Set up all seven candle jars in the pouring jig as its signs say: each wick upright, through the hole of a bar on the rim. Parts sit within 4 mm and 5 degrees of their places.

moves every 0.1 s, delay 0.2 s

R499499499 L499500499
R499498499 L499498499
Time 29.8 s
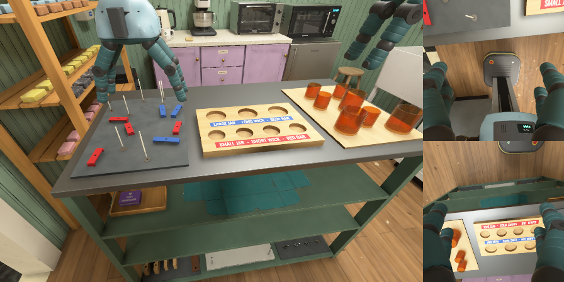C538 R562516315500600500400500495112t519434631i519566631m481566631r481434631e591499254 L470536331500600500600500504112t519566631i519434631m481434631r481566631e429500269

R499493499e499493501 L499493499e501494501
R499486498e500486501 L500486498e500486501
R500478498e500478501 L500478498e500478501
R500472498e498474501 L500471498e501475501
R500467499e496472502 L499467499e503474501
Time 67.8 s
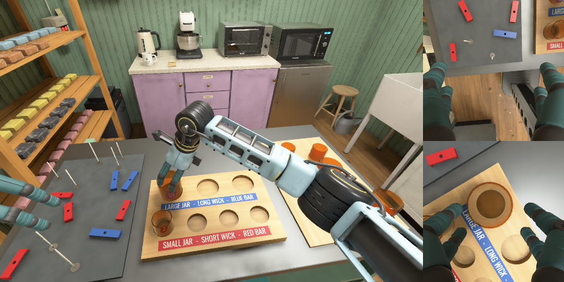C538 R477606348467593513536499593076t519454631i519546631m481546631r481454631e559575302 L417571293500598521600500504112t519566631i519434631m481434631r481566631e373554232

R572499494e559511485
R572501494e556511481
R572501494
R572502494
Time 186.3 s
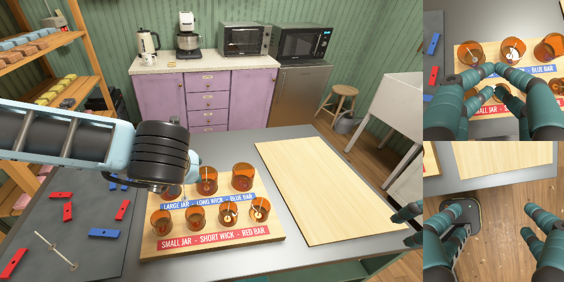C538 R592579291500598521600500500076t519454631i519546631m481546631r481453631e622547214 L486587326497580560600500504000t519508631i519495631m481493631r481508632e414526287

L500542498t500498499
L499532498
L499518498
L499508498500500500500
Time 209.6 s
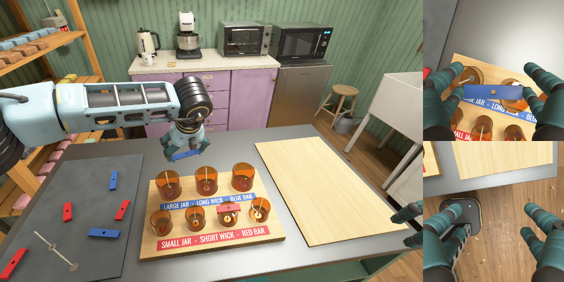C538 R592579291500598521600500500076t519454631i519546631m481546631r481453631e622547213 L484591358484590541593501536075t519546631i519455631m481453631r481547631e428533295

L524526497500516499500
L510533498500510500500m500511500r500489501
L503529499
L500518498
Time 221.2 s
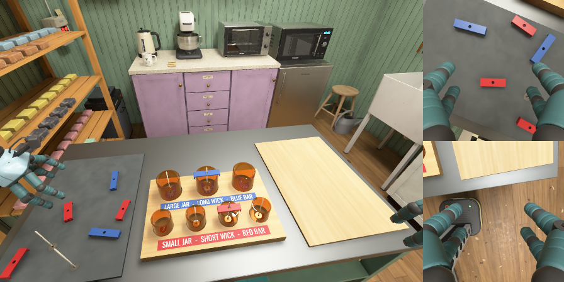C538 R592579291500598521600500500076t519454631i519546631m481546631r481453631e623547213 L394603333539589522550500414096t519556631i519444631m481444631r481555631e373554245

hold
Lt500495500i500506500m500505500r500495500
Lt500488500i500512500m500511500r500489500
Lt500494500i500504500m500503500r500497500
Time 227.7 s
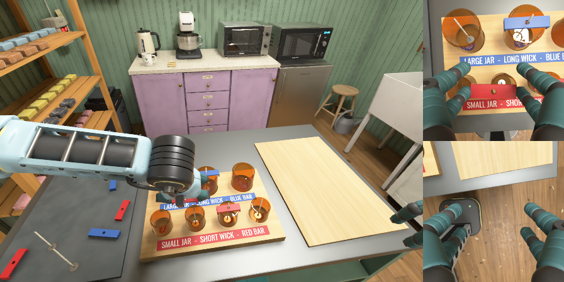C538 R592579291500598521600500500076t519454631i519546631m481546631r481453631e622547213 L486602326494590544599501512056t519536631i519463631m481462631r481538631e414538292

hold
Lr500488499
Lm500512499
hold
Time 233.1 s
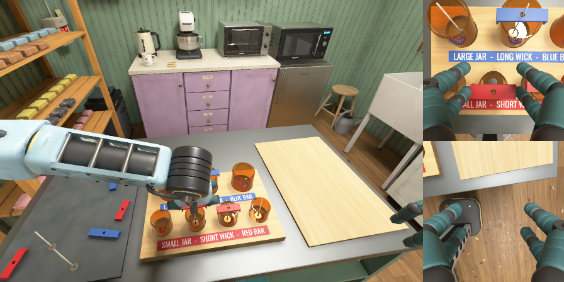C538 R592579291500598521600500500076t519454631i519546631m481546631r481453631e622547213 L487607326494590543599500514056t519536631i519463631m481463631r481537631e417540294

L499507499r500478496
L499509499
L499511499m500523496
L499512499
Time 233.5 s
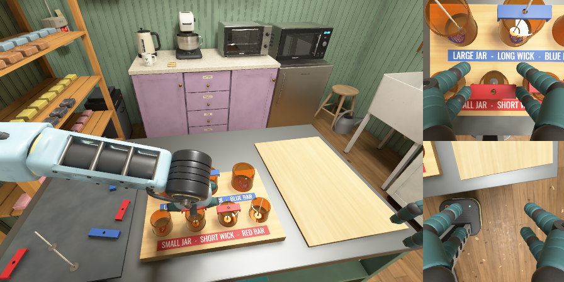C538 R592579291500598521600500500076t519454631i519546631m481546631r481453631e622547213 L487609326494590543599500514056t519536631i519463631m481463631r481537631e417541294

L499512499
L499511499
L499509499
L499507499r500477496
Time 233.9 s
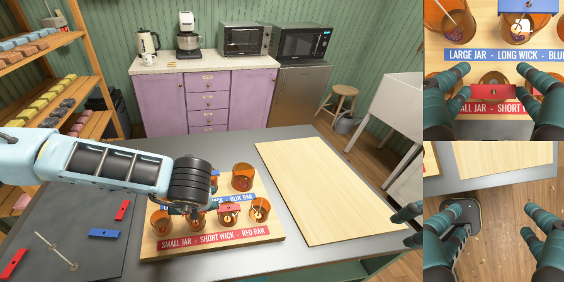C538 R592579291500598521600500500076t519454631i519546631m481546631r481453631e622547213 L487613326494590543599500514056t519536631i519463631m481463631r481537631e417543295

Lm500524496
hold
hold
Lm500524495
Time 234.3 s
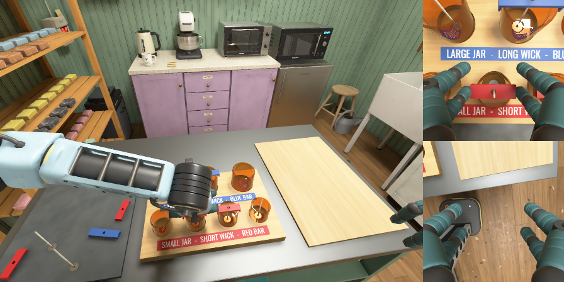C538 R592579291500598521600500500076t519454631i519546631m481546631r481453631e622547213 L487615326494590543599500514056t519536631i519463631m481463631r481537631e418544295

hold
L499500499r500476496
hold
hold
Lm500525495
hold
hold
hold
Lr500475495
hold
hold
hold
Lr500474495
Lm500526495
hold
hold
hold
hold
hold
Lr500473495
hold
hold
hold
Lm500527494r500473494
hold
hold
hold
hold
Lr500472494
hold
hold
Lm500528494
hold
hold
hold
hold
Lr500471493
hold
hold
hold
Lm500529494
hold
hold
hold
hold
Lm500529493r500470493
hold
hold
hold
Lr500470492
Lm500530493
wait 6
Lr500469492
hold
Lm500531493
hold
hold
hold
Lm500531492
hold
hold
hold
hold
hold
Lm500532492
hold
Lr500468491
hold
hold
hold
hold
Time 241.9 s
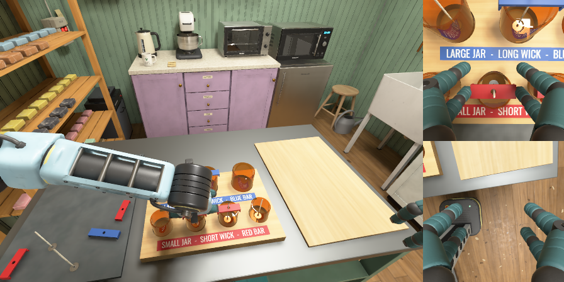C538 R592579291500598521600500500076t519454631i519546631m481546631r481453631e622547213 L487615326494590543599500514056t519536631i519463631m481463631r481537631e418544295

hold
hold
Lm500533491
hold
hold
hold
hold
hold
hold
Lr500467491
hold
hold
Lm500534491
hold
hold
hold
hold
hold
hold
Lm500534490
hold
hold
hold
Lm500535490
Lr500466491
hold
hold
hold
Lr500466490
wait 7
Lm500536490
hold
Lr500465490
Lt500505500i500495500m500532492r500469492
Lt500511500i500489500m500525495r500476496
Li500490500m500524496r500478496
Lm500522497r500479497
Lm500520497r500481497
Lm500519498r500482498
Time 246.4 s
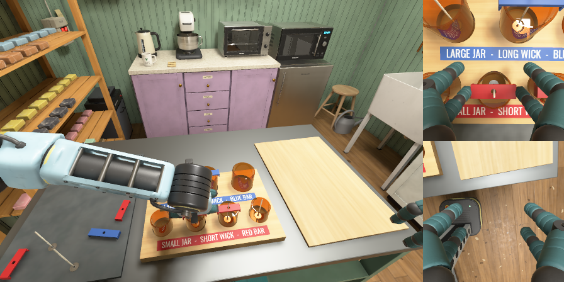C538 R592579291500598521600500500076t519454631i519546631m481546631r481453631e622547213 L487615326494590543599500514077t519547631i519454631m481463631r481537631e418544295

Lm500517498r500484498
Lm500515499r500486499
Lm500513499r500488499
Lm500511499r500489499
Lm500510499r500491500
Lm500508499r500492500
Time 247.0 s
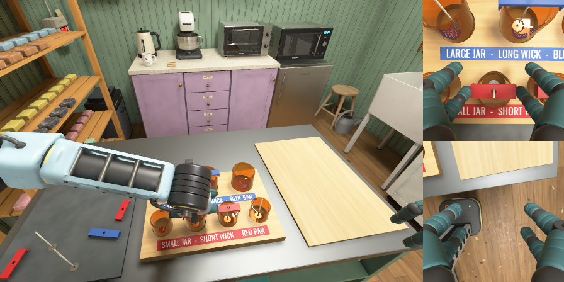C538 R592579291500598521600500500076t519454631i519546631m481546631r481453631e622547213 L487615326494590543599500514078t519547631i519453631m481462632r481539632e418544295

Lm500506500r500494500
Lm500504500r500495500
Lm500502500r500497500
Lm500501500r500498500
Lm500499500r500499500
Lm500498500r500501500
Lm500497500r500503500
Lm500496499r500504499
Lm500494499r500506499
hold
Lm500496500r500504500
hold
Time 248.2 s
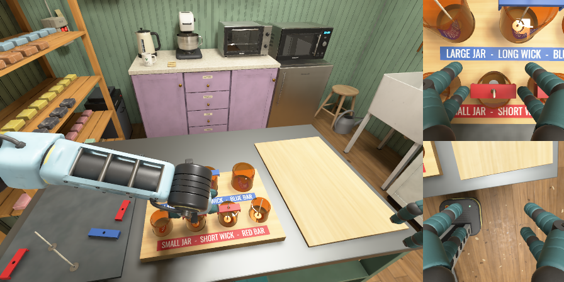C538 R592579291500598521600500500076t519454631i519546631m481546631r481453631e622547213 L487615326494590543599500514078t519547631i519453631m481456631r481544631e418544295

hold
hold
L499489499t500506500i500494500m500494500r500506500
L497478500500501500500
L490469504500506500500
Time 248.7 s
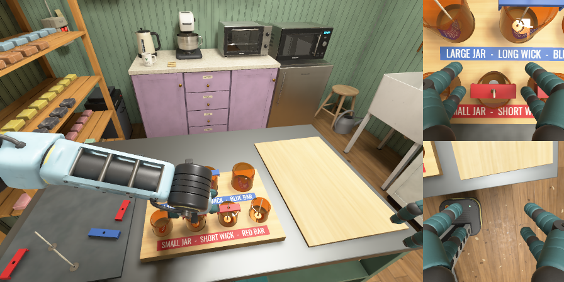C538 R592579291500598521600500500076t519454631i519546631m481546631r481453631e622547213 L487615326494590543599500514080t519548631i519452631m481452631r481548631e418544295

L480468509500512500500r500503500
L469476514500517500500
L461486518500521500500
L457496521501523500500
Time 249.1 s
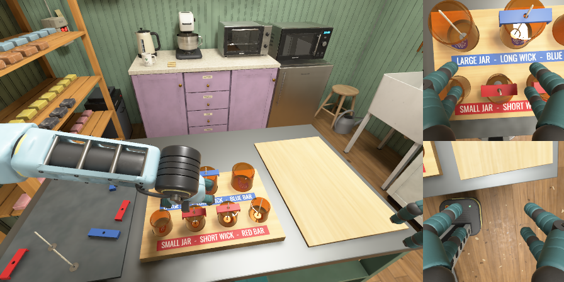C538 R592579291500598521600500500076t519454631i519546631m481546631r481453631e622547213 L482605329499590543600500503089t519553631i519448631m481448631r481553631e409540290

L457502521501523500500
L458505521501523500500e464510471
L458507521500523500500
L458508521500524500500
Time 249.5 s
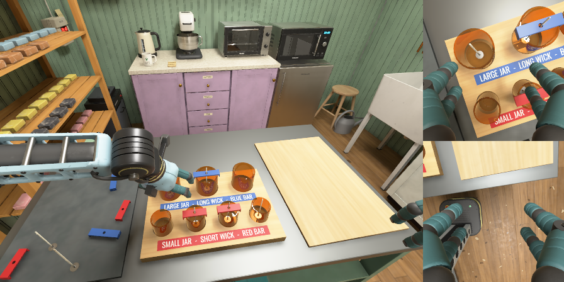C538 R592579291500598521600500500076t519454631i519546631m481546631r481453631e622547213 L466605337513590542596500472089t519553631i519447631m481448631r481553631e394543280

L457508521500524500500
L457508521501524500500
L457508521501524500500
L458508521501524501500
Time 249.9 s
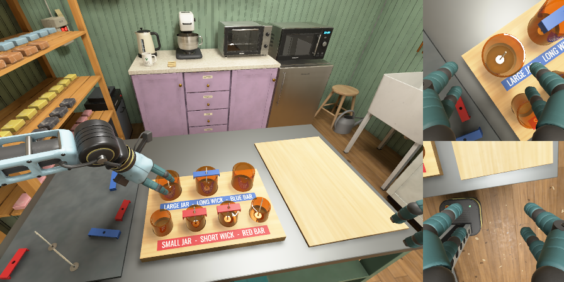C538 R592579291500598521600500500076t519454631i519546631m481546631r481453631e622547213 L454607344523590537586499449089t519553631i519447631m481448631r481553631e385547272

L458508521501524501500
L458508521501523501500
L459509521500523500500
L459509522500524500500
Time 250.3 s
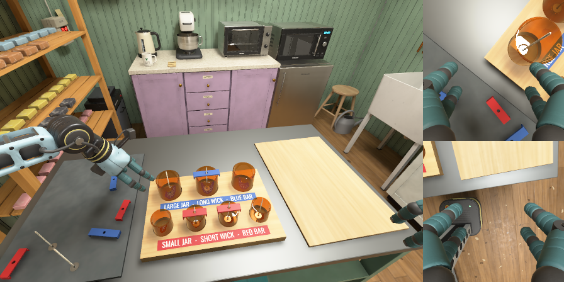C538 R592579291500598521600500500076t519454631i519546631m481546631r481453631e622547213 L439610351532590530568500427089t519553631i519447631m481448631r481553631e383551269

L459511522500524500500
L460513521501524501500
L463514519501522501500
L472517514501517501500
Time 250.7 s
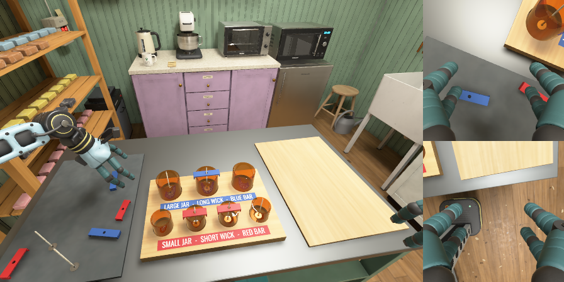C538 R592579291500598521600500500076t519454631i519546631m481546631r481453631e622547213 L425614359540590518544499410089t519553631i519447631m481447631r481553631e387555274

L481517509501512500500
L490513504
hold
hold
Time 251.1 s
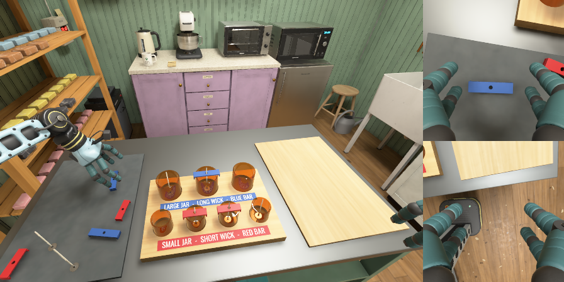C538 R592579291500598521600500500076t519454631i519546631m481546631r481453631e622547213 L417620363543589512528499404089t519553631i519447631m481447631r481553631e392559280

hold
hold
hold
hold
hold
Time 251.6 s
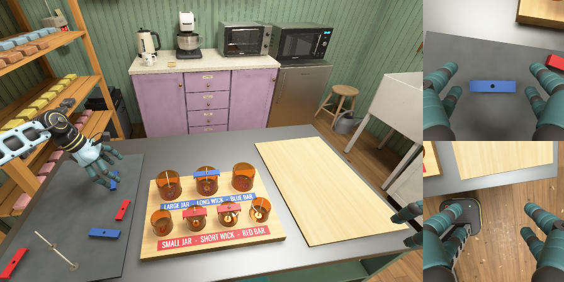C538 R592579291500598521600500500076t519454631i519546631m481546631r481453631e622547213 L417620363542590512528500404089t519553631i519447631m481447631r481553631e392559280

L501499499
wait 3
L500507499
L500514499
L500519499
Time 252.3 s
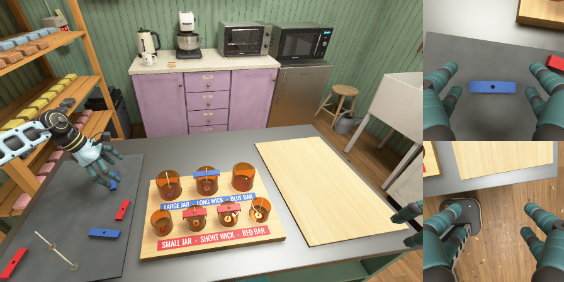C538 R592579291500598521600500500076t519454631i519546631m481546631r481453631e622547213 L417620363542590512528500404089t519553631i519447631m481447631r481553631e393560280

L500518500
L500515500
L500512499
L500507498
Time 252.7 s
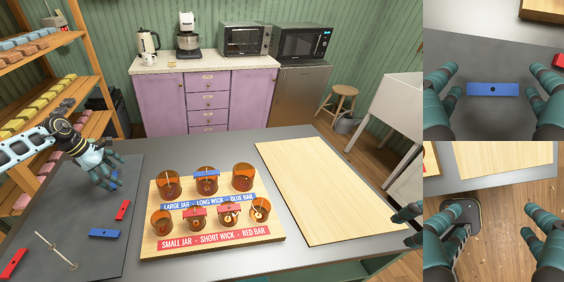C538 R592579291500598521600500500076t519454631i519546631m481546631r481453631e622547213 L417626363543590512528500404089t519553631i519447631m481447631r481553631e394563281

hold
hold
hold
Lt500495500i500505500m500505500r500496500
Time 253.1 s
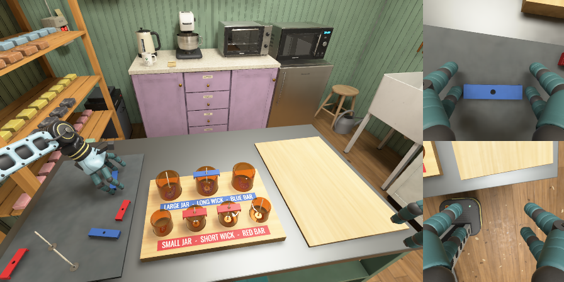C538 R592579291500598521600500500076t519454631i519546631m481546631r481453631e622547213 L417629363542590512528500404089t519553631i519447631m481447631r481553631e394563281

hold
Lt500495500r500496500
Lt500496500i500504500m500504500r500496500
Lt500499500i500501500m500502500r500499500
Lt500492500i500512500m500512500r500488500
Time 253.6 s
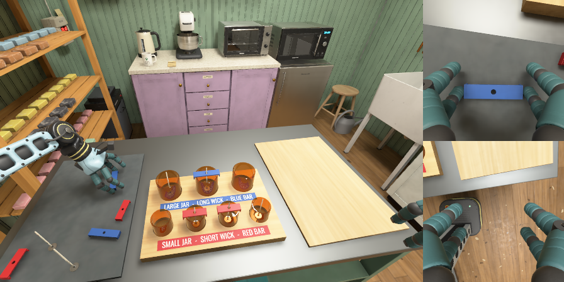C538 R592579291500598521600500500076t519454631i519546631m481546631r481453631e622547213 L417629363542590512528500404079t519547631i519452631m481452631r481549631e394563281

L501498499t500485500i500523499m500524499r500476499e501497501
L505491498500497500500t500482499i500528497m500530497r500470498e497490498
L509483497500492500500t500506500i500492500m500501500r500498500e491488492
L515477495500486500500e486484487
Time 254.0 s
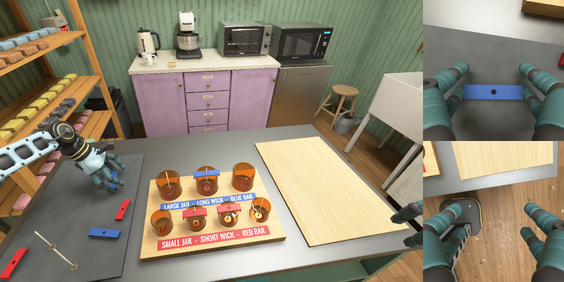C538 R592579291500598521600500500076t519454631i519546631m481546631r481453631e622547213 L418628363542590513530500405041t519531631i519474630m481454631r481547631e394562281

L520476494500481500500
L524476493500478500500r500496500
L526477492500477500500m500503500
L526477492500477499500m500504500r500495500
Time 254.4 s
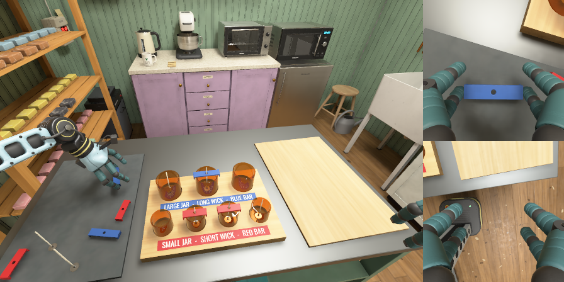C538 R592579291500598521600500500076t519454631i519546631m481546631r481453631e622547213 L424621362538590521548500412073t519545631i519455632m481452631r481548631e389557276

L526478492500477499500
L527478492500477499500r500495500
L527478492500477500500m500505501
L527478493500477500500m500506501r500495500
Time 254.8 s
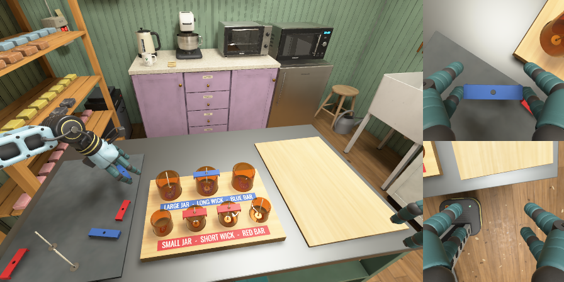C538 R592579291500598521600500500076t519454631i519546631m481546631r481453631e622547213 L433613360531590531570500429075t519545631i519454631m481452631r481547631e386552273

L527478493500477500500
L526479493500477499500m500507500r500494500
L527479492500477499500
L527479493500477500500m500507500e513482510
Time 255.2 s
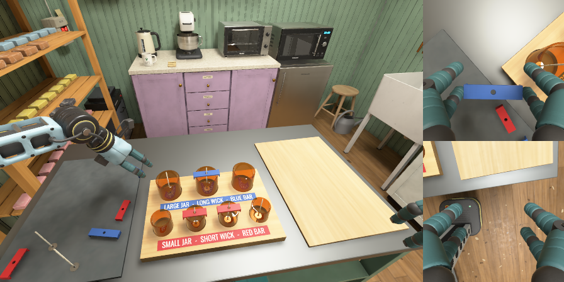C538 R592579291500598521600500500076t519454631i519546631m481546631r481453631e622547213 L442606358521590538587500451075t519545631i519454631m481452631r481547631e387546274

L527479493500477500500m500508501r500493501e516481512
L528479493500477500500e520480514
L528481492500477499500r500492501e522481515
L529483492500477500500m500508500
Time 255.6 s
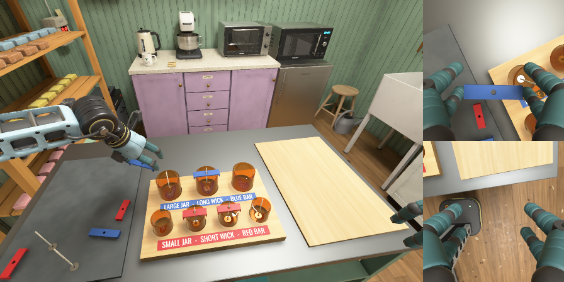C538 R592579291500598521600500500076t519454631i519546631m481546631r481453631e622547213 L451599356510590543597500477075t519545631i519454631m481453631r481548631e392540278

L530488492500477500500r500491500
L528499493500479500500m500509500
L524511494500482499500
L515520496500488499500r500491500
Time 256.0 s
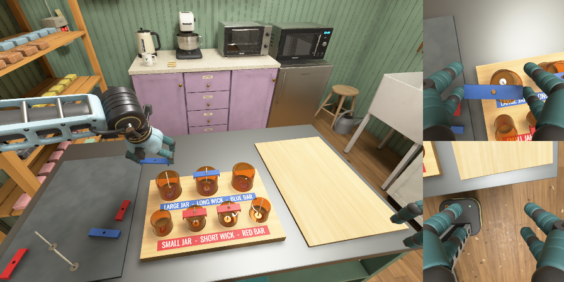C538 R592579291500598521600500500076t519454631i519546631m481546631r481453631e622547213 L461595353498590544600500504075t519545631i519454631m481453631r481547631e402535284

L506522497m500510500r500490500
L501515498500498500500
L499507498
L499502498
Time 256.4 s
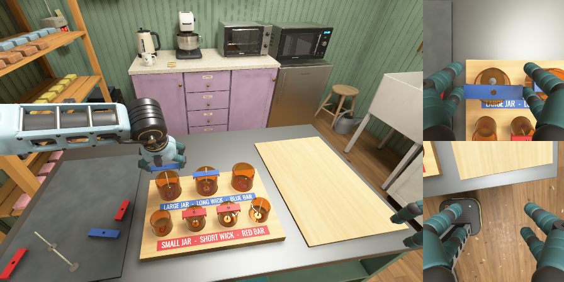C538 R592579291500598521600500500076t519454631i519546631m481546631r481453631e622547213 L465601353494590543599500515075t519545631i519454631m481453631r481547631e406536287

Lm500511500r500489500
hold
hold
hold
Lm500512500r500488501
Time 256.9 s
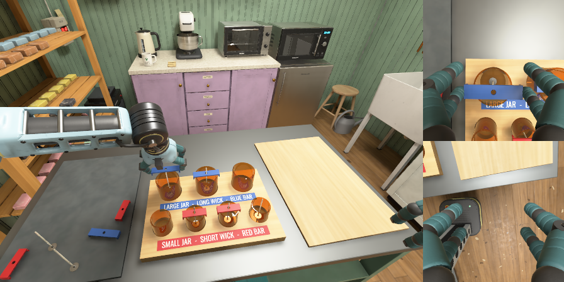C538 R592579291500598521600500500076t519454631i519546631m481546631r481453631e622547213 L465602352494590543599500515075t519545631i519454631m481453631r481547631e406536287

L498499499
Lm500512499r500488500
Lr500487500
Lm500512500
Lm500513500
Lr500487500
L499500499r500486500
L499501499m500514500
L499503499
L499504498
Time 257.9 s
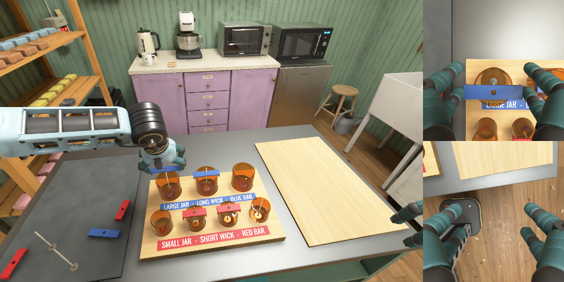C538 R592579291500598521600500500076t519454631i519546631m481546631r481453631e622547213 L465602353494590543599500515075t519545631i519454631m481453630r481547631e406536287

L499505498
L499507499m500515501r500485499
L499509499
L499512499r500485499
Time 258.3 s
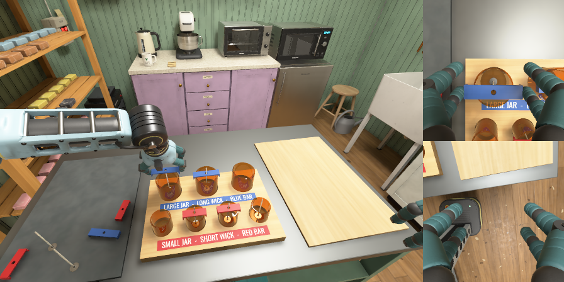C538 R592579291500598521600500500076t519454631i519546631m481546631r481453631e622547213 L465604352494590543599500515075t519545631i519454631m481453630r481547631e406537287

L499513498
L499513498m500516500
L500511499r500485500
L500509499m500517500
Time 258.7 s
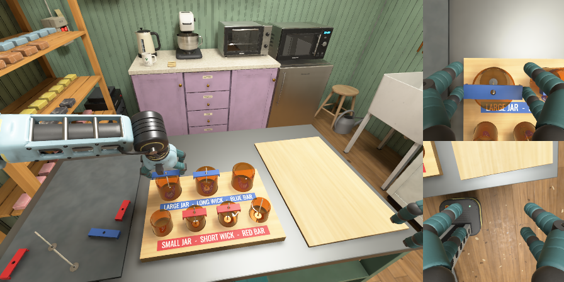C538 R592579291500598521600500500076t519454631i519546631m481546631r481453631e622547213 L465608352494590543599500515075t519545631i519454631m481453631r481546631e406539288

L500507499
L499504499
Lm500518500r500484500
hold
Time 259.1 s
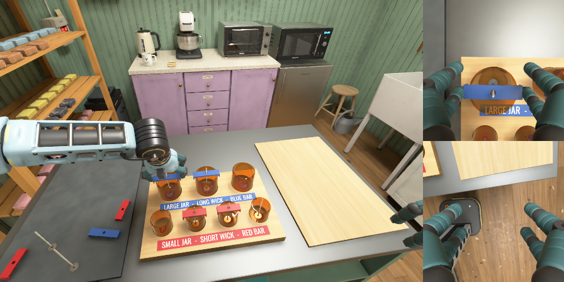C538 R592579291500598521600500500076t519454631i519546631m481546631r481453631e622547213 L465611352494590543599500515075t519545631i519454631m481453631r481546631e406540289

hold
Lt500511500i500490500m500506502r500495503
Lm500505502r500497503
Lm500503502r500498503
Lm500501501r500499501
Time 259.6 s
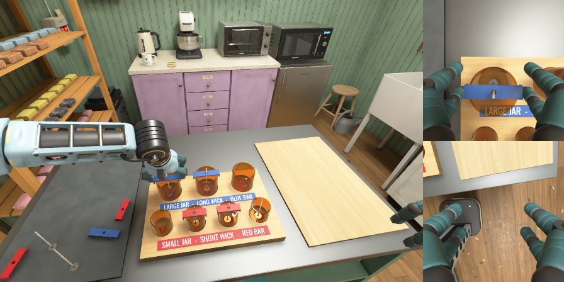C538 R592579291500598521600500500076t519454631i519546631m481546631r481453631e622547213 L465611352494590543599500515085t519551631i519450632m481453632r481548632e406540289

Lm500500501r500500501
Lm500498500r500501500
Lm500497500r500503499
Lm500495499r500505499
Lm500494498r500506498
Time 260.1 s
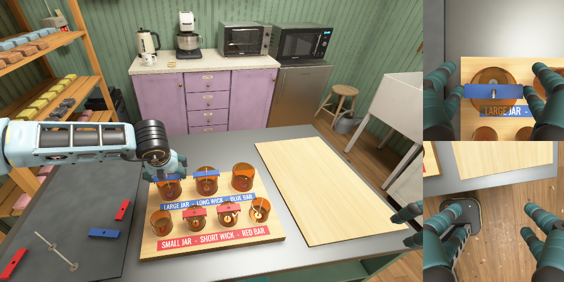C538 R592579291500598521600500500076t519454631i519546631m481546631r481453631e622547213 L465611352494590543599500515095t519556631i519445632m481451633r481550633e406540289

Lm500494498
hold
hold
L499491499
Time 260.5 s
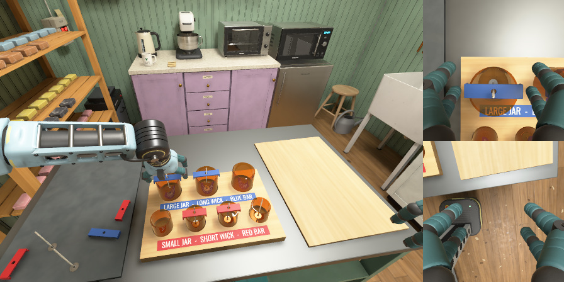C538 R592579291500598521600500500076t519454631i519546631m481546631r481453631e622547213 L465611352494590543599500515095t519556631i519445632m481445631r481555632e406540289

L499482499
L499472499
L499468499e499485494
L499469499
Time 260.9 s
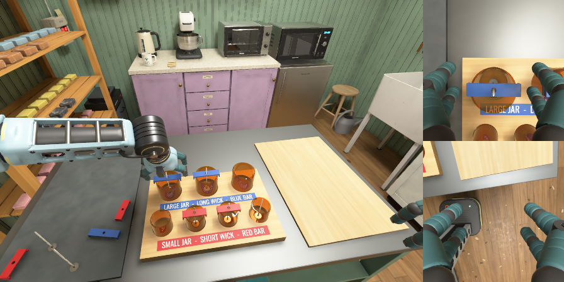C538 R592579291500598521600500500076t519454631i519546631m481546631r481453631e622547213 L465606352494590543599500515095t519556631i519445632m481444631r481556631e406539288

L499475499
L499484499
hold
L499498499
